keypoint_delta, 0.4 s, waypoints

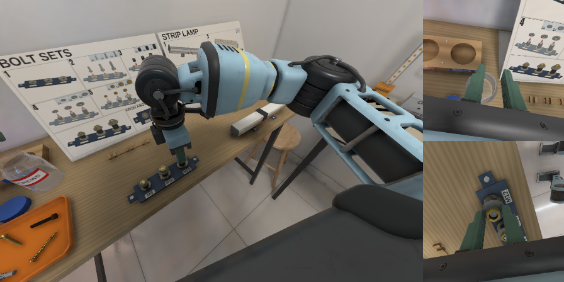R -90 322 240, 0 100 0, 46 0 -89, 26. L -457 208 190, -37 66 65, 87 -1 50, 25. Base. Head -20 48. Camera 1183, 0 74 67, 100 0 0

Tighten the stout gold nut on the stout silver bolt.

R500500500476500468524500533 L500500500 B500500500 E500499
